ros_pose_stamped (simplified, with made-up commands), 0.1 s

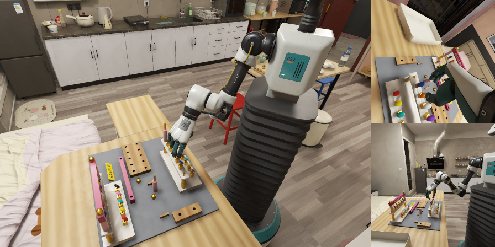R 471 -303 198, 0 -15 -99, 100 0 0, 34, tips 15 22 124, 24 71 125, 6 71 125, -10 40 66, -21 39 60. Base. Camera 1010 -55 801, -72 -31 -62, -43 90 5
pose: {position: {x: 0.4709, y: -0.3028, z: 0.1977}, orientation: {x: 0.706, y: 0.705, z: -0.053, w: 0.051}}
gripper: {position: 0.0336}
thumb: {thumb_x: 0.0146, thumb_y: 0.0223, thumb_z: 0.1244}
index: {index_x: 0.0235, index_y: 0.0710, index_z: 0.1253}
middle: {middle_x: 0.0063, middle_y: 0.0709, middle_z: 0.1251}
ring: {ring_x: -0.0100, ring_y: 0.0404, ring_z: 0.0658}
little: {little_x: -0.0211, little_y: 0.0389, little_z: 0.0598}
base: {forward: 0.0000, left: 0.0000, turn_left: 0.000}

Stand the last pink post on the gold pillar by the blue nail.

pose: {position: {x: 0.4706, y: -0.3028, z: 0.1978}, orientation: {x: 0.706, y: 0.705, z: -0.053, w: 0.052}}
gripper: {position: 0.0337}
thumb: {thumb_x: 0.0146, thumb_y: 0.0220, thumb_z: 0.1249}
index: {index_x: 0.0235, index_y: 0.0716, index_z: 0.1249}
middle: {middle_x: 0.0062, middle_y: 0.0707, middle_z: 0.1251}
ring: {ring_x: -0.0100, ring_y: 0.0407, ring_z: 0.0649}
little: {little_x: -0.0209, little_y: 0.0388, little_z: 0.0598}
base: {forward: 0.0331, left: 0.0240, turn_left: -0.056}
